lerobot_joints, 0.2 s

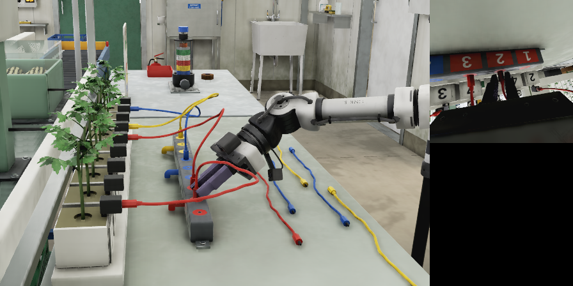R joints -59 84 100 102 151 54 107, 912 80 60, 81 9 -58, -11 99 0, 16. Torso joints 675. Base. Camera 1233 958 432, -35 -89 -29, -93 36 2
{"j1.pos": -58.7, "j2.pos": 83.6, "j3.pos": 100.4, "j4.pos": 102.4, "j5.pos": 150.6, "j6.pos": 53.6, "j7.pos": 107.1, "grip.pos": 14, "t1.pos": 675.2, "forward.pos": 0.0, "left.pos": 0.0, "turn_left.pos": 0.0}

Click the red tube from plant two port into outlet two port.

{"j1.pos": -58.7, "j2.pos": 83.6, "j3.pos": 100.4, "j4.pos": 102.4, "j5.pos": 150.8, "j6.pos": 53.6, "j7.pos": 107.0, "grip.pos": 23, "t1.pos": 675.3, "forward.pos": -0.1, "left.pos": 0.0, "turn_left.pos": 0.0}
